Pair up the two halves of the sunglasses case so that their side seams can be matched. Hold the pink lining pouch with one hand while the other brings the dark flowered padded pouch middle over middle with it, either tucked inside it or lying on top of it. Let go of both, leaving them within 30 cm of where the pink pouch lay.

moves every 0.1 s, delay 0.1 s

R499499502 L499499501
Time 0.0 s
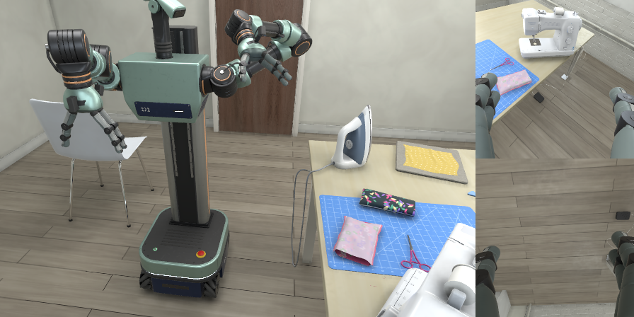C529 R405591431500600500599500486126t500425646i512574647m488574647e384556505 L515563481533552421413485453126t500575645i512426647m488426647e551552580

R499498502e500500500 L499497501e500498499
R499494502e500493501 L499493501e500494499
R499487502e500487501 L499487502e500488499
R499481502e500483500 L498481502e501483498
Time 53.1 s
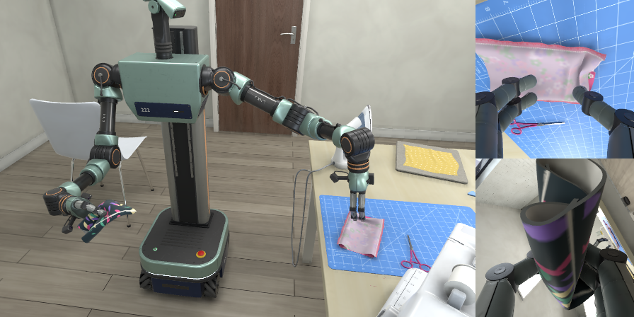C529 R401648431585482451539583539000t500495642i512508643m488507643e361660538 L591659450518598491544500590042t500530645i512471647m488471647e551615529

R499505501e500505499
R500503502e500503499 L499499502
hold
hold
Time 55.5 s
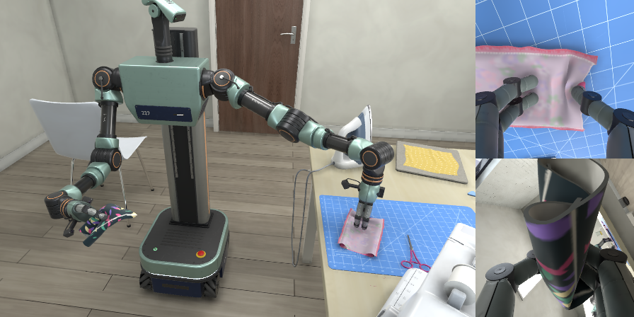C529 R401650431585482451539583539000t500495642i512508643m488507643e361662539 L596671455500600499547501588035t500527645i512474646m488475646e545615517

Lt500496500i500504500m500505500
Lt500496500i500504500
Lt500496500i500504500m500505500
Lt500496500i500504500m500504500
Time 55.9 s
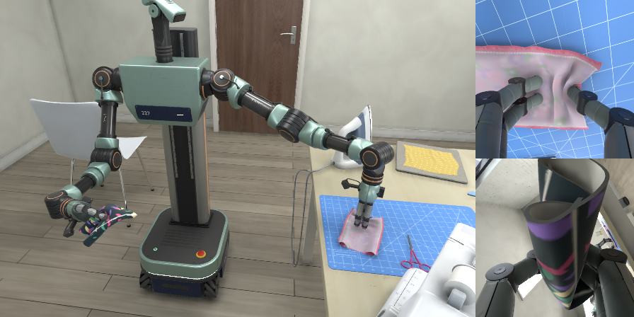C529 R401650431585482451539583539000t500495642i512508643m488507643e361662539 L596671455500600499547501589026t500522645i512479646m488479646e545615517

Lt500496500i500504500m500504500
Lt500496500i500504500m500504500
Lt500496500i500504500m500504500
Lt500496500i500504500m500504500
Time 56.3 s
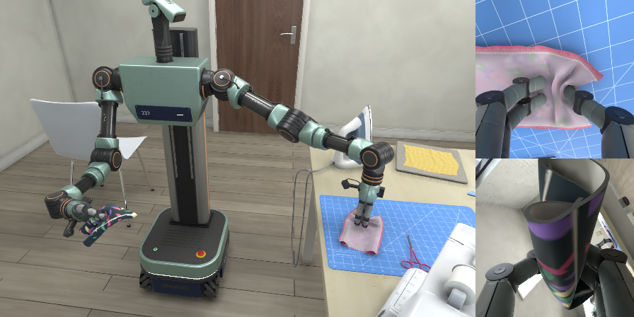C529 R401650431585482451539583539000t500495642i512508643m488507643e361662539 L596671455500600499547501589017t500518645i512484646m488484646e545615517

Lt500496500i500504500m500504500
Lt500496500i500504500m500504500
Lt500496500i500504500m500504500
Lt500496500i500504500m500504500
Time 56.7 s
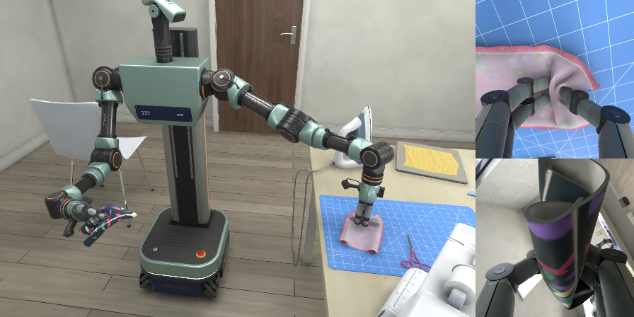C529 R401650431585482451539583539000t500495642i512508643m488507643e361662539 L596671455500600499547501589007t500513645i512488646m488489646e545615517

Lt500496500i500504500m500504500
Lt500496500m500504500
Lt500496500i500504500m500504500
Lt500496500m500504500
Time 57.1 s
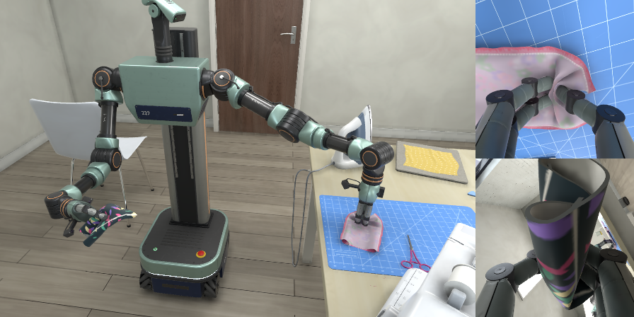C529 R401650431585482451539583539000t500495642i512508643m488507643e361662539 L596671455500600499547501589000t500509645i512492646m488493646e545615517

Lt500495500i500504500m500505500
Lt500499500i500505500m500506500
Li500505500m500507499
Li500506500m500502499
L499500502t500491496i500505497m500506497
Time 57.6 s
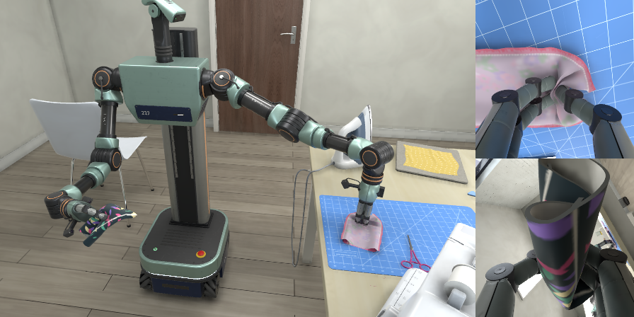C529 R401650431585482451539583539000t500495642i512508643m488507643e361662539 L596671455500600499547501588000t500510647i512495648m488495648e545615517

Lt500480490i500512493m500514493
Lt500472484i500519489m500521489
Lt500471482i500521488m500523487
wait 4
L499500501
hold
hold
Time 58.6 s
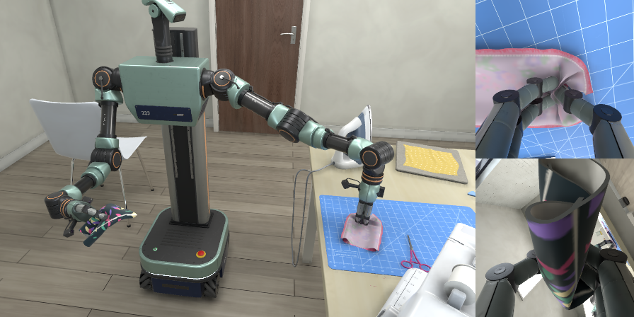C529 R401650431585482451539583539000t500495642i512508643m488507643e361662539 L596671455500600499547501589000t500508646i512496646m488496647e545615517

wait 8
L497489499498500501500
L496478497496500501500
L495472494492500501500
L493473491489500502500
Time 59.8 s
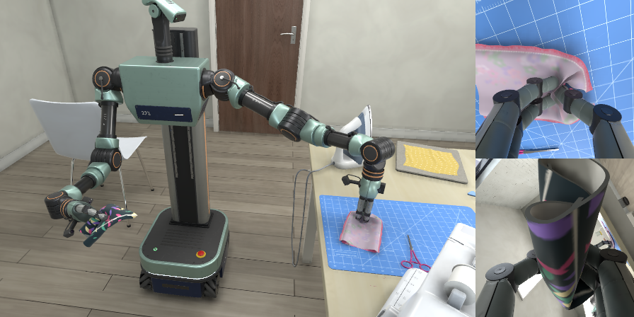C529 R401650431585482451539583539000t500495642i512508643m488507643e361662539 L595664453499600493547506588000t500508646i512496646m488496647e548614520

L492475489488500502500
L492477489488500502500
L495484493
L498493499497500501500
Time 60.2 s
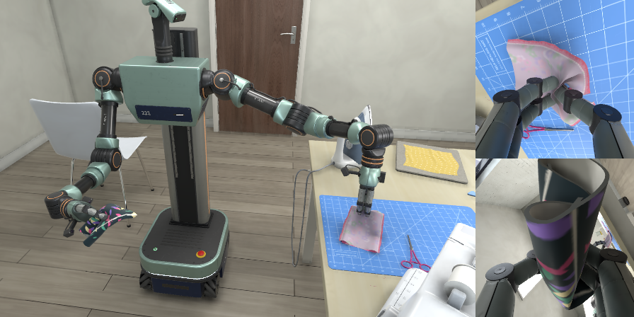C529 R401650431585482451539583539000t500495642i512508643m488507643e361662539 L593656448497598479546520586000t500508646i512496646m488496647e552612526

hold
L499499502
hold
hold
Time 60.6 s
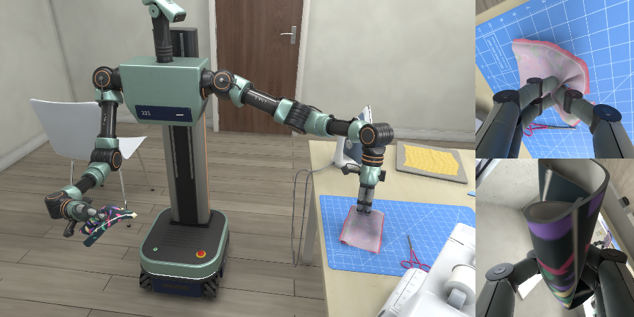C529 R401650431585482451539583539000t500495642i512508643m488507643e361662539 L593656448497598478546521586000t500508646i512496646m488496647e552612527

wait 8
Lt500494496i500492499m500501497
hold
Li500481505
Li500481505m500506496
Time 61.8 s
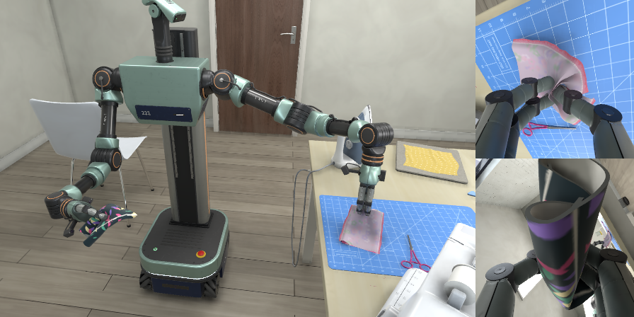C529 R401650431585482451539583539000t500495642i512508643m488507643e361662539 L593656448497598478546521586000t500506644i512487647m488493646e552612527

Li500480504m500506496
Li500480502
Li500480501
Li500479500
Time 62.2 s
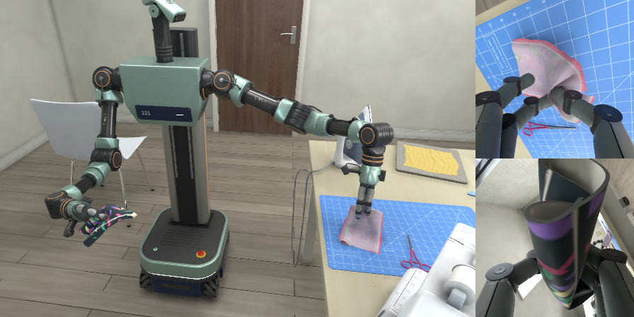C529 R401650431585482451539583539000t500495642i512508643m488507643e361662539 L593656448497598478546521586011t500506644i512461652m488493645e552612527

Li500479498
Li500479497
Li500480495
Li500480494
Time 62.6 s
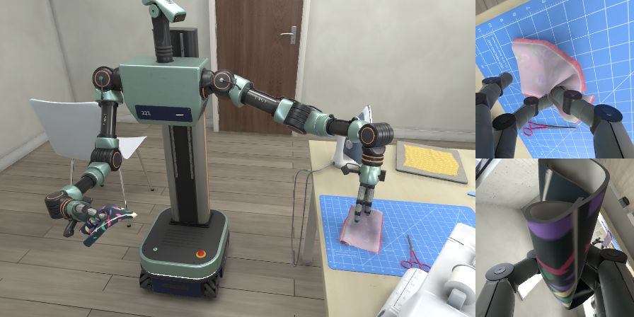C529 R401650431585482451539583539000t500495642i512508643m488507643e361662539 L593656448497598478546521586024t500506644i512436649m488493645e552612527

Li500480492
Li500482492
Li500486493
Li500490494
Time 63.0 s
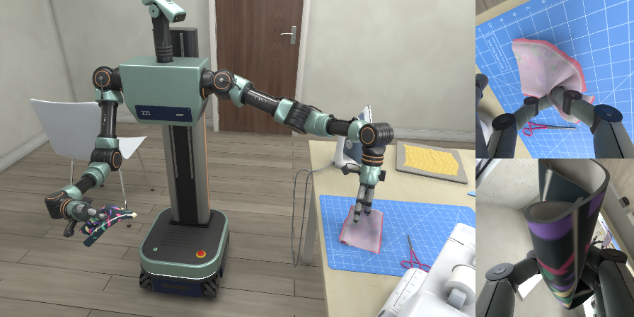C529 R401650431585482451539583539000t500495642i512508643m488507643e361662539 L593656448497598478546521586035t500506644i512414640m488493645e552612527

Li500492495
R499497501 L499496501
R499493501e500493499 L499492501e498495497
R499487501e500487499 L499486501e498488497
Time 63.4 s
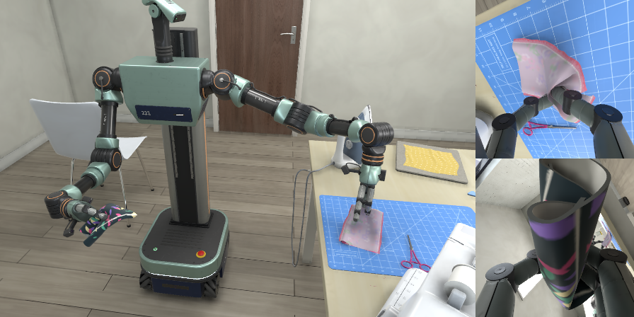C529 R401649431585482451539583539000t500495642i512508643m488507643e361661539 L593655448496598479546521586039t500506644i512406635m488493645e552611527

R499481501e500481499 L499481502e499482498
R499476501e500478499 L499476502e499479498
R500473501e500477499 L499472502e499477497
R500471501e501477499 L499471501e499477497
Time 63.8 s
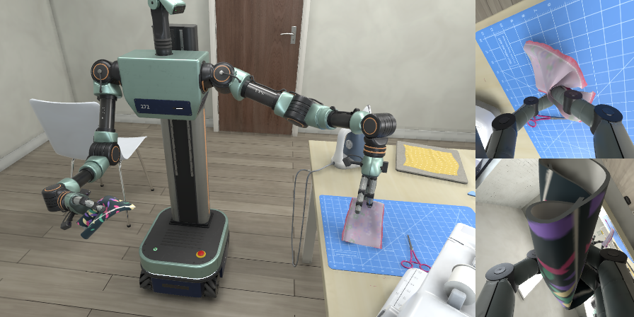C529 R401640431585482451539583539000t500495642i512508643m488507643e361653539 L593645448496598478546521586039t500506644i512406635m488493645e552602526

R499475501e500478499 L498475502e499479498
R499479501e500478499 L498478502e499480498
R499479501e500478499 L499478502e499480498
R499477501e500478499 L499477502e498479497
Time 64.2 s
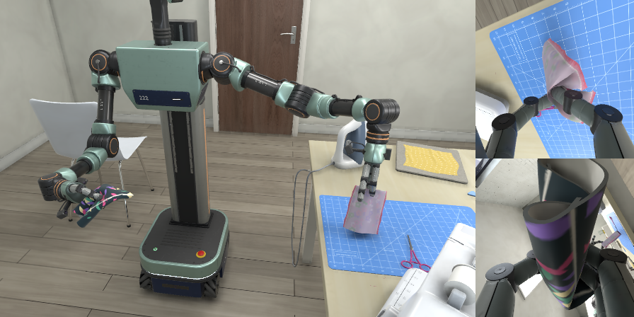C529 R401630431585482451539583539000t500495642i512508643m488507643e361644538 L593636448497598479546521586039t500506644i512406635m488493645e552593526

R499478501e500478499 L499478502e499480498
R499478501e500478499 L499478502e499480498
R500479502e500479499 L499478502e499480498
R500477502e500478499 L499477501e498479497
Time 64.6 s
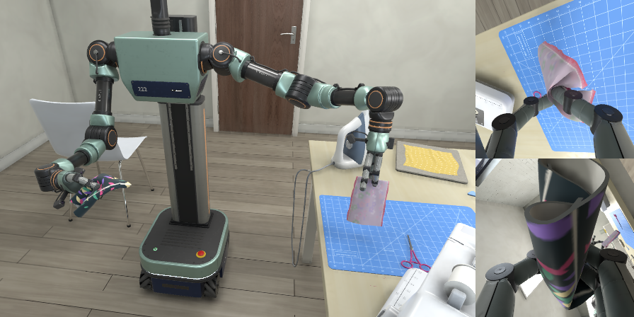C529 R401621431585482451539583539000t500495642i512508643m488507643e361635538 L593627448497598479546521586039t500506644i512406635m488493645e552584526

R499478501e500478499 L498477501e498479497
R499477501e500478499 L498477502e499479498
R499478501e500478499 L499477502e499479498
R499479502e500478499 L499478502e499479498
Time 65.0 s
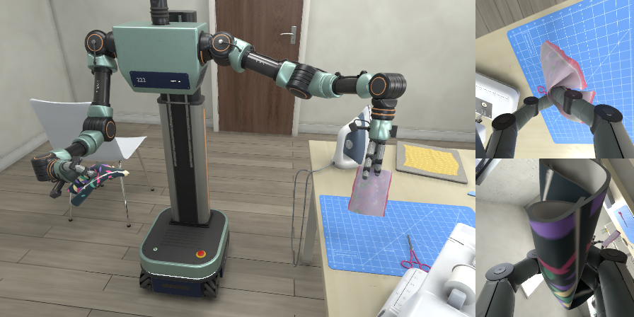C529 R401613431585482451539583539000t500495642i512508643m488507643e361626539 L593618448497598479546521586039t500506644i512406635m488493645e552575526

R499478501e500478499 L499477502e499479498
R499478501e500478499 L499478502e499480498
R499478501e500478499 L499478502e499480498
R499479501e500478499 L498479502e498480498
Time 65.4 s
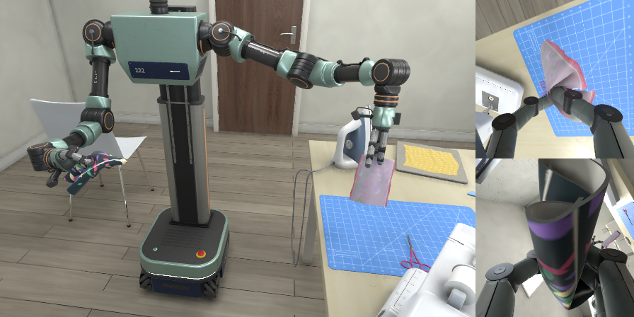C529 R401604431585482451539583539000t500495642i512508643m488507643e361617539 L593609448497598479546521586039t500506644i512406635m488493645e552566526

R499482501e500478499 L498482502e498481498
R499488502e500482499 L499487502e498486498
R499494502
hold
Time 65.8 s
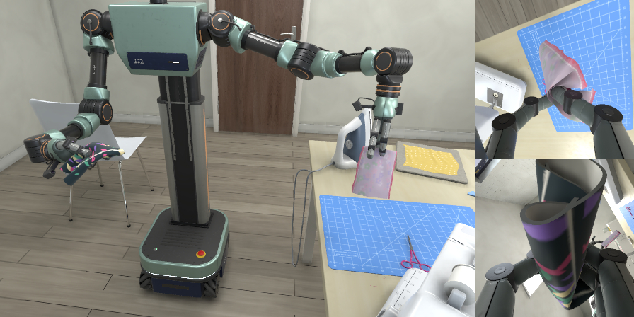C529 R401599431585482451539583539000t500495642i512508643m488507643e361610539 L593604448497598479546521586039t500506644i512406635m488493645e552560527

hold
hold
hold
L498497502
hold
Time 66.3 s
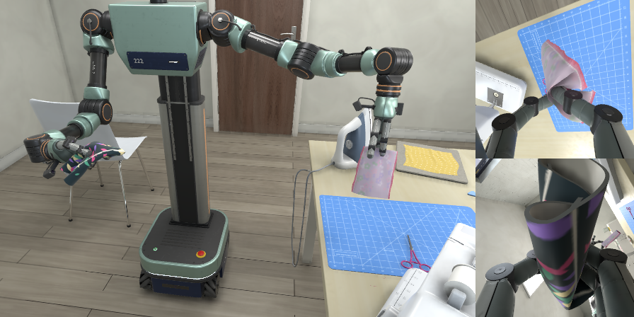C529 R401599431585482451539583539000t500495642i512508643m488507643e361610539 L593604448497598478546521586039t500506644i512406635m488493645e552560527

L496498500499500501500
L479498494496502503500
L459499486493503506500
L448499483492504507500
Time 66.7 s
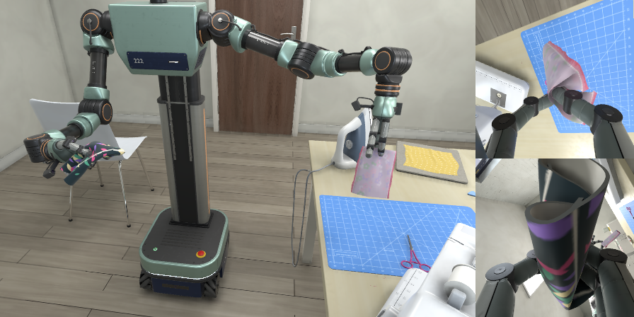C529 R401599431585482451539583539000t500495642i512508643m488507643e361610539 L587604446493597475547525585039t500506644i512406635m488493645e553561530

L446498481491504508500
L446498481490504508500
L447499482490504508500
L445500484490504509500
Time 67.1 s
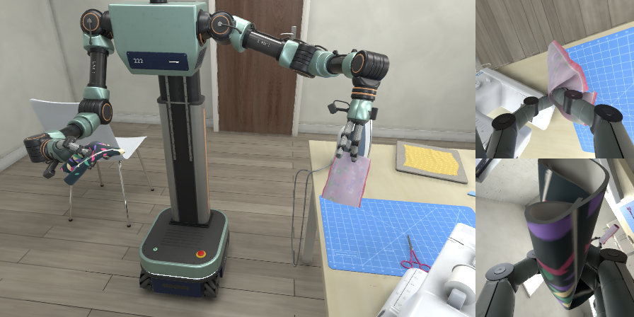C529 R401599431585482451539583539000t500495642i512508643m488507643e361610539 L565604437482591464548540578039t500506644i512406635m488493645e554562535

L445499486490504509500
L444499488490505509500
L444499491490505509500
L443499494489504509500
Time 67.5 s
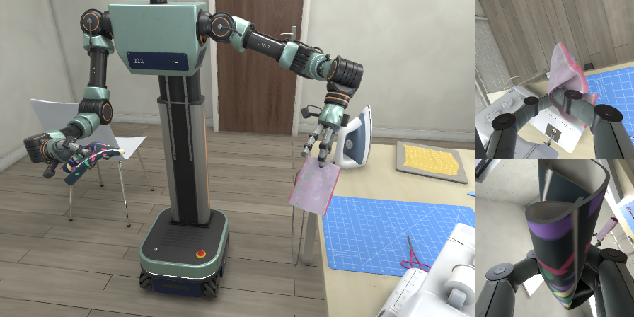C529 R401599431585482451539583539000t500495642i512508643m488507643e361610539 L542604430469583453547556568039t500506644i512406635m488493645e554565537

L444499497489504509500
L444499501489505509500
L443500504489505509500
L443501509489504509500
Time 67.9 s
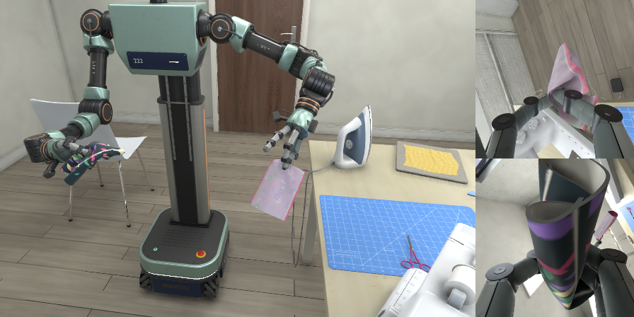C529 R401599431585482451539583539000t500495642i512508643m488507643e361610539 L519604428456570444543571556039t500506644i512406635m488493645e554568541

L444503513490504509500
L446505518491504509500
L448506523491504509500
L451506528491504508500
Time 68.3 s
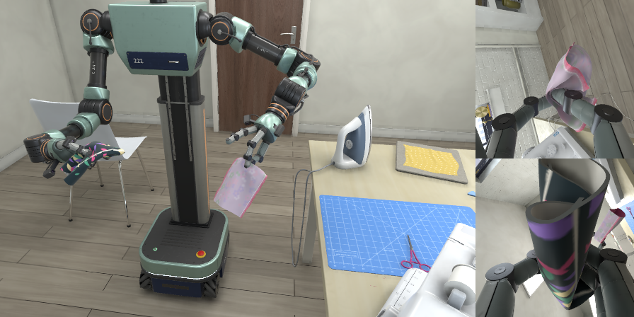C529 R401599431585482451539583539000t500495642i512508643m488507643e361610539 L496606434445556437536583543039t500506644i512406635m488493645e553573547

L453507530492504508500
L452507529492503508500
L451507526492503508500
L451507518492503508500
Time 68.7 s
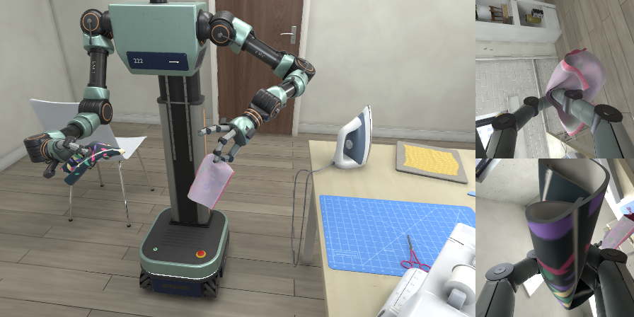C529 R401599431585482451539583539000t500495642i512508643m488507643e361610539 L475609445437541434527591531039t500505644i512406635m488493645e546587556

L452507511493503507500
L452507506493503507500
L451507504493503507500
L448508503492504508500
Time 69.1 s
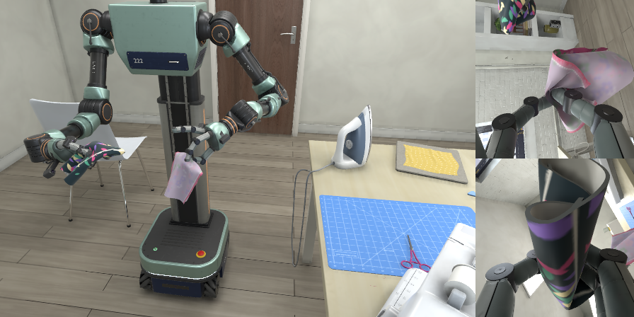C529 R401599431585482451539583539000t500495642i512508643m488507643e361610539 L455612449431527433518596520039t500505644i512406635m488493645e518611563

R500499501 L445508504492504509500
L445508504492504509500
L444508504492503508500
L455506503493503506500
